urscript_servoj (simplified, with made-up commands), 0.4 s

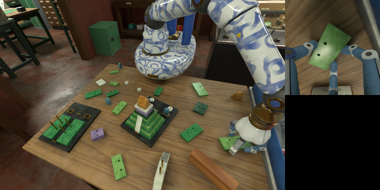R joints -46 63 6 67 -8 50 28, 442 441 815, -1 -1 -100, 90 43 -1, 50, tips 0 -43 146, 21 17 145, -24 17 145. Torso joints 571. Base. Camera 777 231 1318, -65 -31 -69, -37 93 -7
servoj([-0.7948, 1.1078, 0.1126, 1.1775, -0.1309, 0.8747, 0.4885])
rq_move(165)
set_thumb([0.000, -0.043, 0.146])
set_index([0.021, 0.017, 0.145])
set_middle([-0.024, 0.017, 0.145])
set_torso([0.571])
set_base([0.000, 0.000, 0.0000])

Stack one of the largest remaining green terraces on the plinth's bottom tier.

servoj([-0.7591, 0.9667, 0.1261, 1.2630, -0.1303, 0.9293, 0.4416])
rq_move(195)
set_thumb([0.000, -0.026, 0.143])
set_index([0.012, 0.007, 0.141])
set_middle([-0.015, 0.008, 0.141])
